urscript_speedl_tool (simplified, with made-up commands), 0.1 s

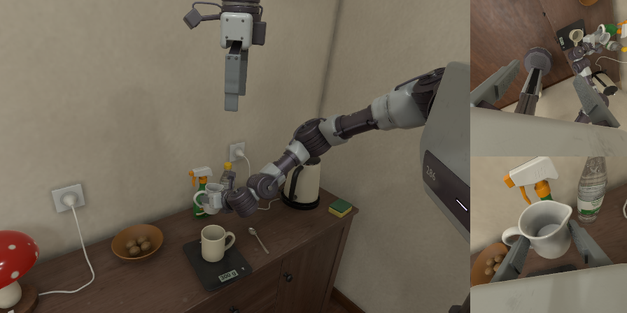R -53 598 873, -45 47 76, 88 10 46, 72. L 9 135 535, 0 100 0, 14 0 99, 104. Camera 754, 2 44 90, 100 -5 0

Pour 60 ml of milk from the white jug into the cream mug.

right: speedl(in_tool([0.007, -0.165, -0.075, 0.66, -0.09, -0.05]), a=5)
right: rq_move(117)
left: speedl(in_tool([0.000, 0.000, 0.000, 0.00, 0.00, 0.00]), a=5)
left: rq_move(0)
